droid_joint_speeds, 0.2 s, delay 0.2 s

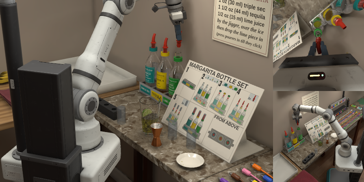R joints 17 32 65 -7 77 51, 663 -212 346, 7 -15 -99, 92 39 1, 15. Torso joints 498. Base. Camera -1195 -640 865, 88 30 -38, 32 -95 0

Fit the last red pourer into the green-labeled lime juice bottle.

[0.00, 0.03, 0.05, -0.01, -0.04, -0.04, 1.00, 0.000, 0.000, 0.000, 0.00]
